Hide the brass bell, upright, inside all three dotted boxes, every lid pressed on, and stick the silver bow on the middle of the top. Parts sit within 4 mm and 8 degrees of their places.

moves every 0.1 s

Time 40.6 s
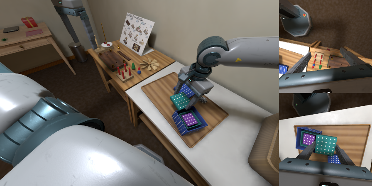C553 R555605311502600501463500593085e627522271 L428558369500600500414500551128e367505312

R527499440499509502500e538499455
R522501451499507502500e530501462
R515502465499505501500
R509502480
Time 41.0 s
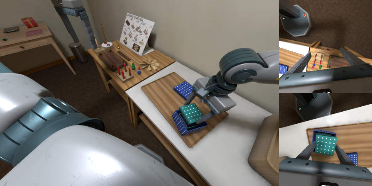C553 R562605295500600501471499596085e638522258 L428558369500600500414500551128e367505312

R504500490
hold
hold
hold
hold
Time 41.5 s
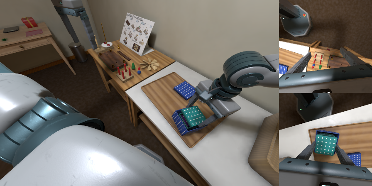C553 R563605292500600500472500596085e639522256 L428558369500600500414500551128e367505312

hold
R501508499
R501516499
R501519498
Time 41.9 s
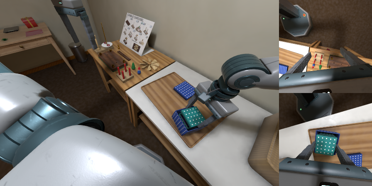C553 R564608292500600500472500596085e639523257 L428558369500600500414500551128e367505312

R501516498
R500509498
R499505499
R498501500
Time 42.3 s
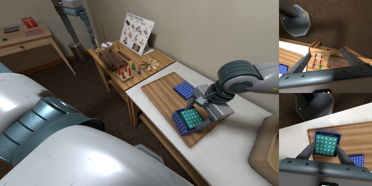C553 R563611292500600500472500596086e639526258 L428558369500600500414500551128e367505312

R496500501
hold
R497499501
R499499500
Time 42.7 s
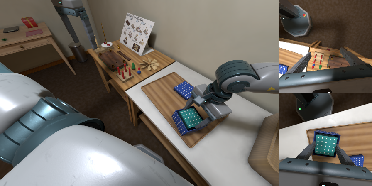C553 R562611293500600500472500596086e638526259 L428558369500600500414500551128e367505312

hold
R500499499500500501505
hold
hold
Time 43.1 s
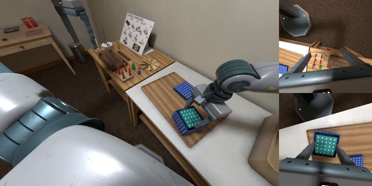C553 R562611293500600500472500596086e638526259 L428558369500600500414500551128e367505312

hold
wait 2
R500500499500500500510
R501500499500500500509
hold
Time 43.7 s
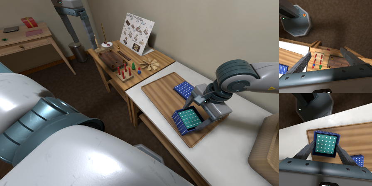C553 R562611293500600499472500596095e638526259 L428558369500600500414500551128e367505312

hold
R500499498
hold
hold
R500499499
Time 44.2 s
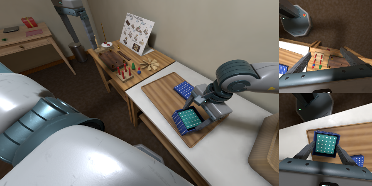C553 R562611293500600499472501596095e638527259 L428558369500600500414500551128e367505312

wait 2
R500499499501500500476
R500499499501500500460
R500499499500500500460
R500499499500500500489
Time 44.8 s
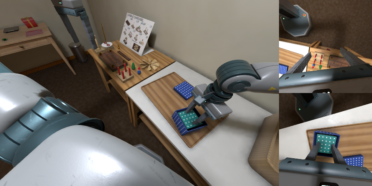C553 R562611293500600500472500596049e639526259 L428558369500600500414500551128e367505312

R500503499
R500508499
R500512499
R500513499
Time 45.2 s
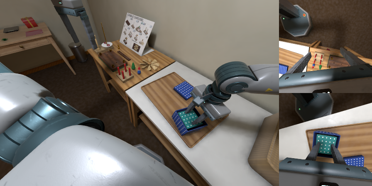C553 R562613293500600500472500596048e638528260 L428558369500600500414500551128e367505312

R500510499
R500509499
hold
hold
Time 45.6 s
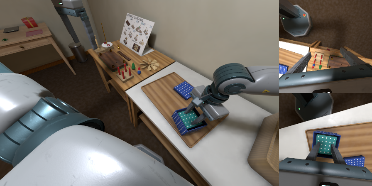C553 R562614293500600500472500596048e639529260 L428558369500600500414500551128e367505312

hold
hold
R500499499e499497500
R501489501e500490497
R504479511500498500500e498485497
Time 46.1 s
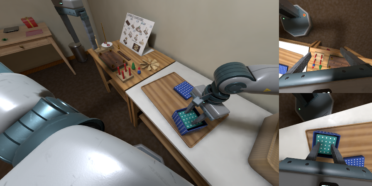C553 R562613293500600499472500596048e638528260 L428558369500600500414500551128e367505312

R509470525500496500500e497484498
R513474541500494500500e495490503
R517485553500492500520e493500510
R520494560500491500500e491506515
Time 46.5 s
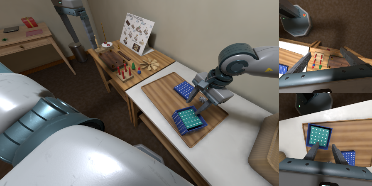C553 R566605307500600499466501594067e637524260 L428558369500600500414500551128e367505312

R521498563501491500531
R521500564501491500500
R521503564501491500520
R520510563501490500500
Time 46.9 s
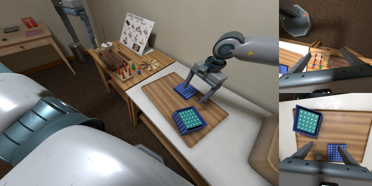C553 R573606327499600499456501590108e633527266 L428558369500600500414500551128e367505312

R519518561501491499520
R519526558502491499500e479523529
R517532553502492499500e479524527
R513532541502494499500
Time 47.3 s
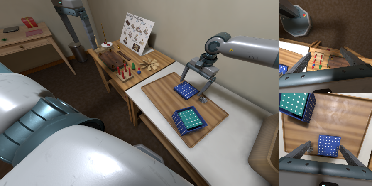C553 R578614345499600499448501585128e627534275 L428558369500600500414500551128e367505311

R509529527502496499500
R505520514
hold
hold
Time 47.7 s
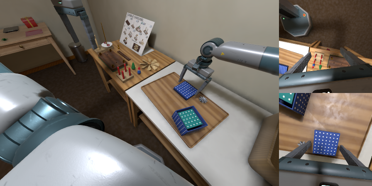C553 R580620350500600500446500584128e624539278 L428558369500600500414500551128e367505311

hold
R500500499500500500500
hold
hold
hold
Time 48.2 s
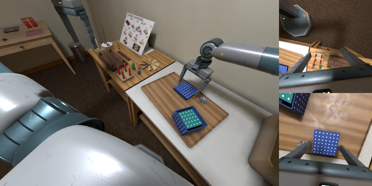C553 R580620350500600500446500584128e624539278 L428558369500600500414500551128e367505311

R500509499
R500517499
R501521499
R501518499
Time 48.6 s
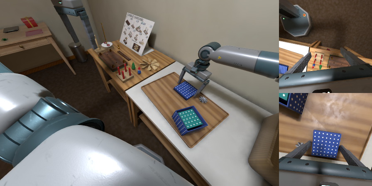C553 R580625351500600500446500584128e624542279 L428558369500600500414500551128e367505311

hold
hold
R500501499
R500500499500500500487
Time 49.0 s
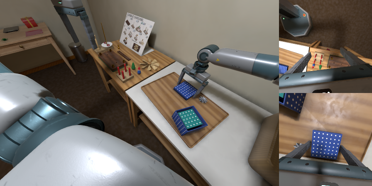C553 R580627351500600500446500584127e624544279 L428558369500600500414500551128e367505311

hold
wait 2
R500498499
R500489499
R500478497
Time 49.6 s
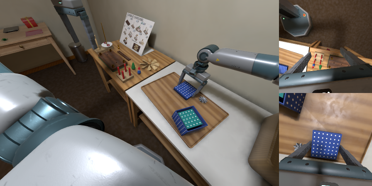C553 R580627351500600499446500584117e624543279 L428558369500600500414500551128e367505311

R498464489501501500500
R495454479501502500500
R490451466501504500500
R487453455501506500500
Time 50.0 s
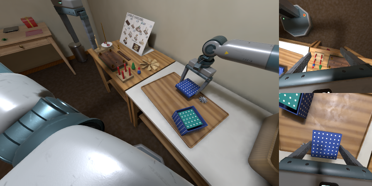C553 R579615346500600501447499585117e627536275 L428558369500600500414500551128e367505311

R484462446501508500500e517469474
R483470440501509500500
R481481436500509500500
R481489434500509500500
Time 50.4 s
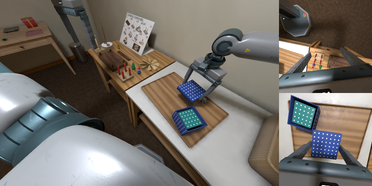C553 R573604329501600503455498589117e633527267 L428558369500600500414500551128e367505311

R480495432501509500500
R480498432501510500500e511488480
R480500432501510500500e509487482
R481501435500509500500
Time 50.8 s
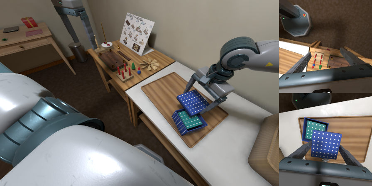C553 R567603308502600504465496594117e637522260 L428558369500600500414500551128e367505312

R484504445500507500500
R488506458500506500500
R493506474
hold
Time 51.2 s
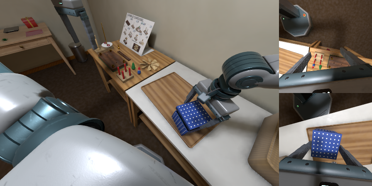C553 R563605293503600505472496596117e638521257 L428558369500600500414500551128e367505312

hold
hold
hold
hold
R500503499
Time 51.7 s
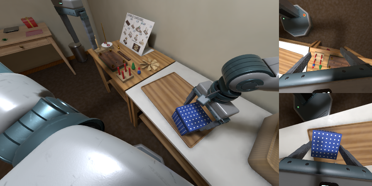C553 R562605292503600505472496596117e638521257 L428558369500600500414500551128e367505312

R500507499500500501500
R500508499
R500507499
R500505499
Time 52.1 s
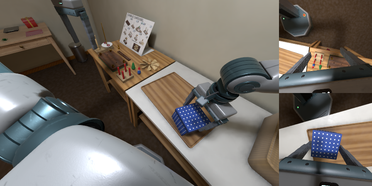C553 R562607292502600504472496596117e638523258 L428558369500600500414500551128e367505312

hold
R501501501500500500497
R503499502
R503499503
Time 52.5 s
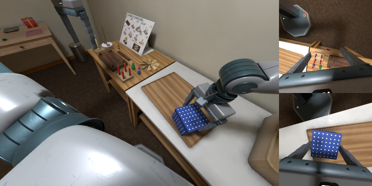C553 R563608293502600504472496596118e638524258 L428558369500600500414500551128e367505312

hold
R501499500500500500505
hold
hold
R500502499
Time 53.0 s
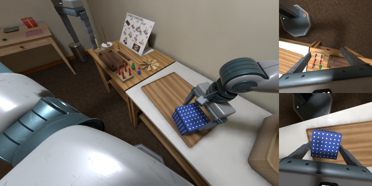C553 R563608293502600504472497596118e638524258 L428558369500600500414500551128e367505312

R501505500
R501508500
R501509499
R500510499498500501500
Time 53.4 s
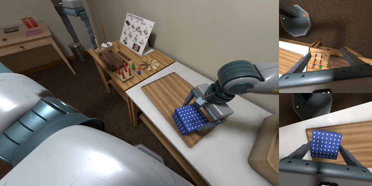C553 R563611294502600504472497596118e639525258 L428558369500600500414500551128e367505312

R500510499496500502490e500508503
R500511500496500502500e502508502
R500511499497500502500e501508502
R500509499
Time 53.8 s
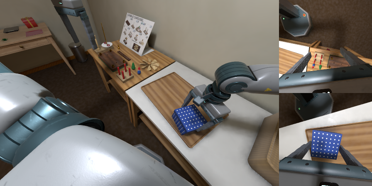C553 R563613294500600500472500596118e639528259 L428558369500600500414500551128e367505312

hold
R501505499
R501501499500500501510
R501500499
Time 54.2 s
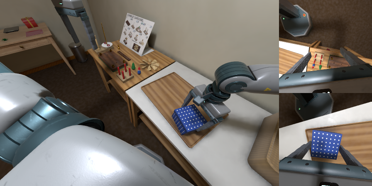C553 R563613294500600499472500596118e639528259 L429558369500600500414500551128e367505312

hold
hold
hold
hold
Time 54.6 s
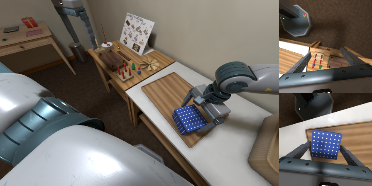C553 R563613294499600499472500596128e639528259 L428558369500600500414500551128e367505312

hold
hold
R500489499
R503479501500499500500
R515473512500496500500
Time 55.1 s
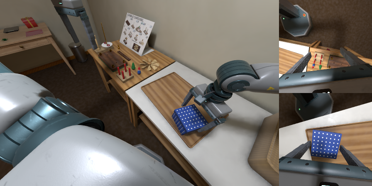C553 R563611294499600499472500596128e639527258 L428558369500600500414500551128e367505312

R528475525500492500486
R541483537500489500500e509499485
R549491544500487500483
R552496548501486499500
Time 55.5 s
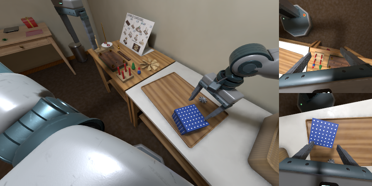C553 R574605304499600499462500593099e642525253 L428558369500600500414500551128e367505312

R553500548501485499485
R552506548501485499500
R551514546501486499486e500517507
R547527543501487499500e499522510
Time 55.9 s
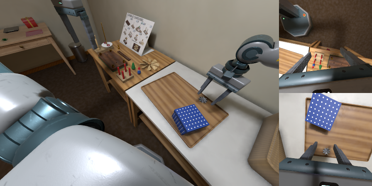C553 R590606319499600499448500585070e643530253 L428558369500600500414500551128e367505312

R541538537501489499500e498527512
R531541527501492499500e498527511
R521537518501495499500e498523509
R511525509501497499500
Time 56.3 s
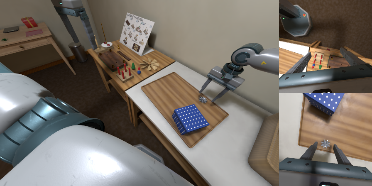C553 R601618330499600499440501580070e642538256 L428558369500600500414500551128e367505311

hold
hold
hold
hold
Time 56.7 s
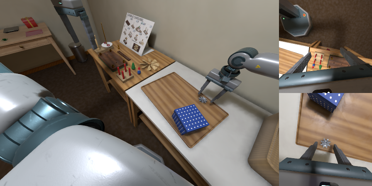C553 R602621331500600499438500579070e642540257 L428558369500600500414500551128e367505311

R500506499501500500497
R500512499
R500518499501500500497
R500519499
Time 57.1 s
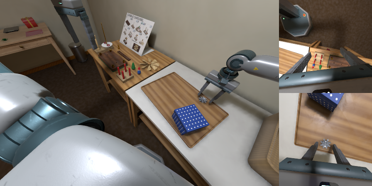C553 R602624331500600500439500579064e643541257 L428558369500600500414500551128e367505312

R501517499
R501512499
hold
hold
